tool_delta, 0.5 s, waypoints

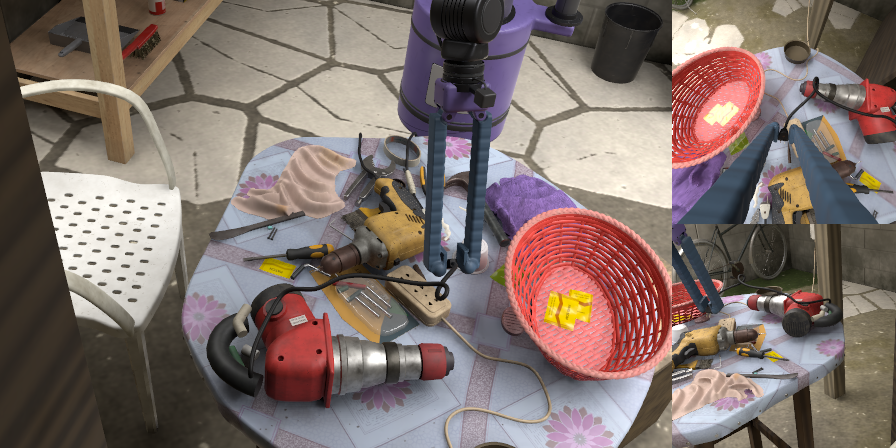R 274 947 914, 7 93 -37, -98 1 -18, 25. Camera 1047, 6 69 72, 100 -8 0

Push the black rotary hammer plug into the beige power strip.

R500505503509514484475
